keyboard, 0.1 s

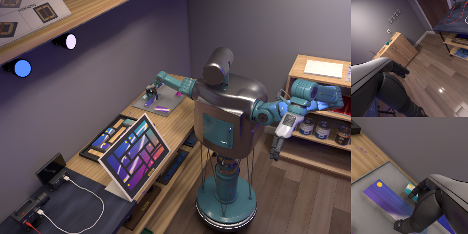R -290 1224 1786, 1 100 0, -86 1 52, 40, tips 15 9 125, 15 84 125, 6 44 74. L 318 760 727, 0 100 0, 61 0 79, 96, tips 15 12 123, 21 -106 124, 4 -106 125. Base. Camera 1271, -6 63 78, 100 9 0

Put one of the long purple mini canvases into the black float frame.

R> f1
